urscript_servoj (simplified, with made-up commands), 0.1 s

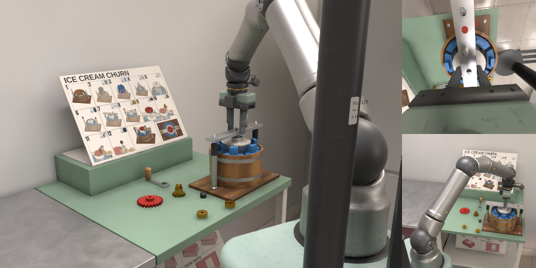R joints 10 42 -6 79 5 59 52, 633 -147 183, 0 0 -100, -93 -36 0, 36. Torso joints 573. Base. Camera -409 505 512, 86 -43 -27, -45 -89 -1
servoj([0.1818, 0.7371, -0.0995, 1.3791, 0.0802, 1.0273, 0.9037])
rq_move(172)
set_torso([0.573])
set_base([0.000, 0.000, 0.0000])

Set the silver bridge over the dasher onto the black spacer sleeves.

servoj([0.1805, 0.7392, -0.1002, 1.3847, 0.0791, 1.0188, 0.9045])
rq_move(204)
set_base([0.000, 0.000, 0.0001])
